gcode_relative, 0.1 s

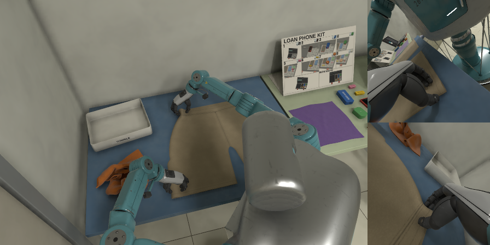R 679 -355 817, 0 0 -100, 67 74 0, 31, tips 15 22 125, 21 67 126, 4 69 125. L 447 18 816, 0 -1 -100, 67 74 -1, 32, tips 15 -23 125, 21 -70 125, 4 -70 125. Base. Camera 97 375 1781, 41 -52 -75, -82 -57 -6

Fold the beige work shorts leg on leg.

T1 G91 G1 X-0.9 Y-1.3 Z0.1 A0.0 B0.0 C0.0 S21.6
T1 M100 (thumb) 0.1 1.1 0.0
T1 M100 (index) 0.0 -2.3 0.1
T1 M100 (middle) 0.0 -1.6 0.0
T2 G91 G1 X-0.5 Y-1.1 Z0.0 A0.0 B0.0 C0.0 S24.4
T2 M100 (thumb) 0.0 -1.2 -0.5
T2 M100 (index) 0.0 1.1 0.5
T2 M100 (middle) 0.0 1.7 -0.4
